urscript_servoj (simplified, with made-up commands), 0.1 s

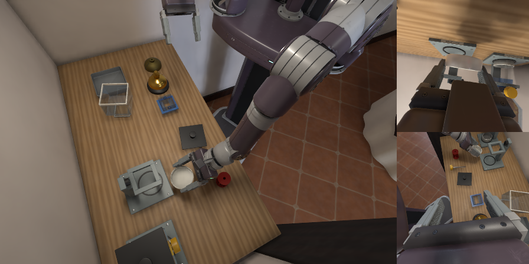R joints 53 -4 34 137 62 48 7, 266 -221 304, 41 55 -73, 86 -50 11, 94. L joints -8 59 32 78 151 40 7, 585 42 90, 65 -41 -64, 53 85 0, 79. Torso joints 825. Base. Camera 703 151 757, -39 -23 -89, -62 78 7
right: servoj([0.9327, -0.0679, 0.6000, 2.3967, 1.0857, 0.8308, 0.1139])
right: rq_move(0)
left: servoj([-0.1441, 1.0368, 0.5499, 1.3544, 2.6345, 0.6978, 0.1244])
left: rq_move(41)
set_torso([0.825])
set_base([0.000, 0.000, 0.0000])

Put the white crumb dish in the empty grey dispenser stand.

right: servoj([0.9332, -0.0680, 0.5997, 2.3969, 1.0850, 0.8318, 0.1141])
left: servoj([-0.2239, 1.1481, 0.5406, 1.2393, 2.7212, 0.7469, 0.1081])
left: rq_move(63)
set_base([0.000, 0.000, -0.0001])
